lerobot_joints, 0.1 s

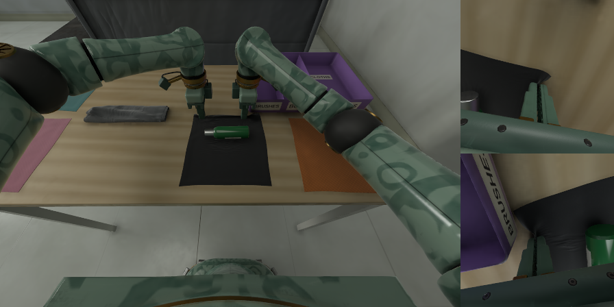R joints 86 5 -57 63 105 -133 7, 631 -49 13, -1 2 -100, -100 1 1, 3. L joints 109 17 -101 69 124 -97 -9, 634 100 14, 1 0 -100, 100 0 1, 4. Torso joints 166. Base. Head 0 57. Camera 219 0 402, 54 0 -84, 0 -100 0
{"right_j1.pos": 85.7, "right_j2.pos": 4.9, "right_j3.pos": -56.8, "right_j4.pos": 63.3, "right_j5.pos": 105.5, "right_j6.pos": -132.6, "right_j7.pos": 6.8, "right_grip.pos": 2, "left_j1.pos": 109.0, "left_j2.pos": 17.0, "left_j3.pos": -100.7, "left_j4.pos": 69.4, "left_j5.pos": 124.2, "left_j6.pos": -96.8, "left_j7.pos": -8.6, "left_grip.pos": 3, "t1.pos": 165.6, "forward.pos": 0.0, "left.pos": 0.0, "turn_left.pos": 0.0, "pan.pos": -0.1, "tilt.pos": 57.2}

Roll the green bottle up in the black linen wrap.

{"right_j1.pos": 85.4, "right_j2.pos": 5.6, "right_j3.pos": -57.1, "right_j4.pos": 64.8, "right_j5.pos": 106.1, "right_j6.pos": -132.9, "right_j7.pos": 7.8, "right_grip.pos": 5, "left_j1.pos": 109.0, "left_j2.pos": 17.6, "left_j3.pos": -100.8, "left_j4.pos": 70.7, "left_j5.pos": 123.9, "left_j6.pos": -96.6, "left_j7.pos": -8.3, "left_grip.pos": 6, "t1.pos": 165.3, "forward.pos": 0.0, "left.pos": 0.1, "turn_left.pos": 0.0, "pan.pos": -0.3, "tilt.pos": 57.2}
